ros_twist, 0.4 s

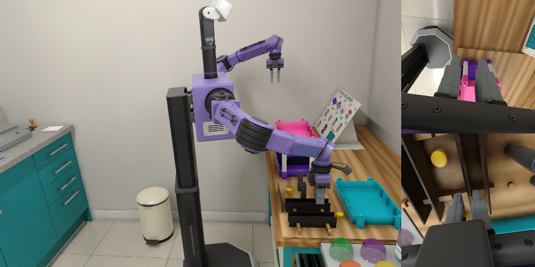R 404 -383 892, 0 1 -100, 20 98 1, 15. L 439 360 1219, 0 0 -100, 96 -28 0, 25. Base. Camera -27 -1362 1550, 0 94 -33, 100 -4 -9

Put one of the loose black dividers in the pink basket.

right_twist: {linear: {x: 0.002, y: 0.000, z: -0.040}, angular: {x: 0.00, y: 0.00, z: 0.00}}
right_gripper: {position: 0.015}
left_twist: {linear: {x: 0.000, y: 0.000, z: 0.000}, angular: {x: 0.00, y: 0.00, z: 0.00}}
left_gripper: {position: 0.025}
cmd_vel: {linear: {x: 0.000, y: 0.000}, angular: {z: 0.000}}
